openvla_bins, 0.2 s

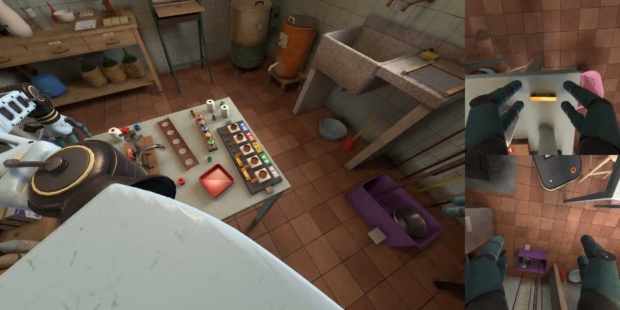R 456 142 259, 0 55 84, -54 -70 46, 112, tips 19 -66 131, 19 66 131, -19 66 131, -19 -66 131. L -618 -49 638, -2 55 83, -35 -78 51, 61, tips 18 39 131, 19 -39 131, -19 -38 131, -19 39 131. Base. Head 35 57. Camera 549, 0 -54 -84

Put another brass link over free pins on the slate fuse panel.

128 128 128 128 128 128 255 128 128 128 128 128 128 128 128 128 128 128 128 128 132 135 128 128 128 140 128 128 128 128 128 128 128 128 128 128 128 128 128 128 128 128 128
